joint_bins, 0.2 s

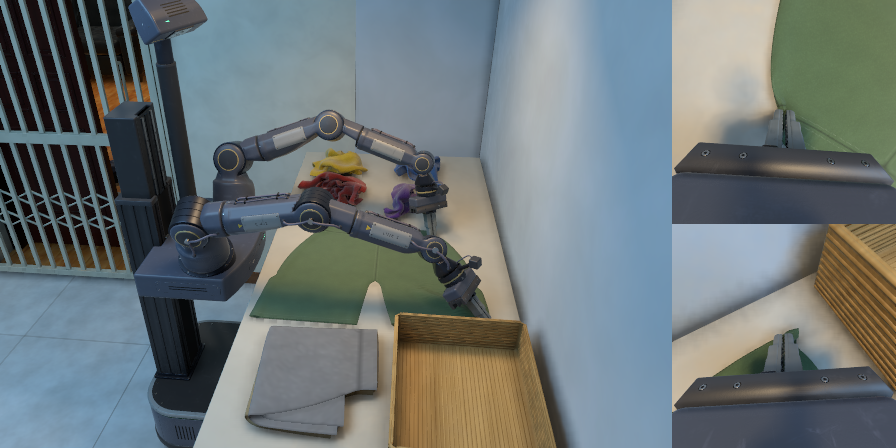R joints -1 79 -18 28 -33 34 43, 835 -296 18, 64 -30 -71, -42 -91 1, 2. L joints -1 70 6 39 -10 61 -55, 713 106 18, 17 -30 -94, -86 -50 0, 4. Torso joints 434. Base. Camera 595 -1430 973, -10 85 -52, 99 11 -1

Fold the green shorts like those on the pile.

129 108 140 147 131 123 104 6 124 120 127 133 125 131 127 5 128 128 128 128
